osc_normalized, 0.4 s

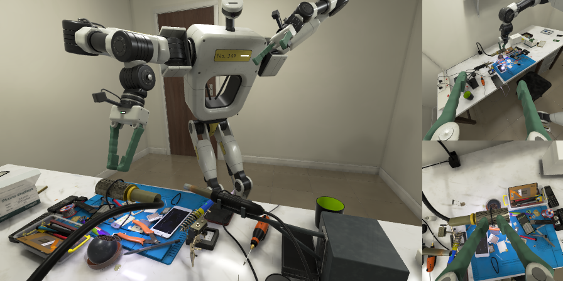R 537 -608 221, 31 -36 -88, -76 -65 0, 20. L 417 -9 518, 33 -80 -50, -92 -16 -36, 124. Camera 1110 -611 441, -86 42 -30, 45 89 -3

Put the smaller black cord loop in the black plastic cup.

[-0.324, 0.339, -0.012, 0.002, 0.010, 0.055, 0.52, 0.000, 0.000, 0.000, 0.000, 0.000, 0.000, -1.00]
